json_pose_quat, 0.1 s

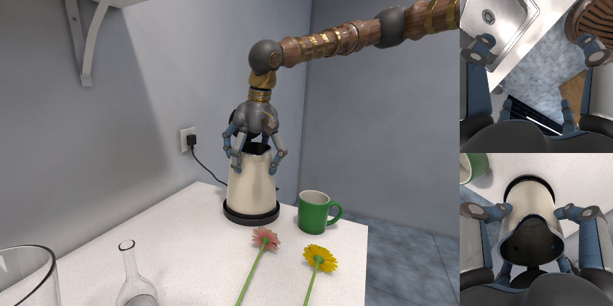R 754 -200 172, 18 -7 -98, 98 -4 18, 119, tips 0 -74 179, 59 -1 178, 1 64 179, -78 -1 179. L 420 618 393, 0 0 -100, 0 -100 0, 195, tips 0 110 179, 110 0 179, 0 -110 179, -110 0 179. Camera 470 365 392, 50 -81 -30, -85 -52 -2
{"right": {"position": [0.754, -0.200, 0.172], "rotation": [0.088, 0.719, 0.688, 0.042], "gripper": 0.119, "thumb": [0.000, -0.074, 0.179], "index": [0.059, -0.001, 0.178], "middle": [0.001, 0.064, 0.179], "ring": [-0.078, -0.001, 0.179]}, "left": {"position": [0.420, 0.618, 0.393], "rotation": [0.000, 1.000, 0.000, -0.001], "gripper": 0.195, "thumb": [0.000, 0.110, 0.179], "index": [0.110, 0.000, 0.179], "middle": [0.000, -0.110, 0.179], "ring": [-0.110, 0.000, 0.179]}}

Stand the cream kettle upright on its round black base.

{"right": {"position": [0.754, -0.199, 0.172], "rotation": [0.089, 0.718, 0.689, 0.037], "gripper": 0.105, "thumb": [0.000, -0.066, 0.178], "index": [0.047, 0.001, 0.176], "middle": [0.001, 0.052, 0.176], "ring": [-0.063, -0.002, 0.178]}, "left": {"position": [0.420, 0.619, 0.394]}}
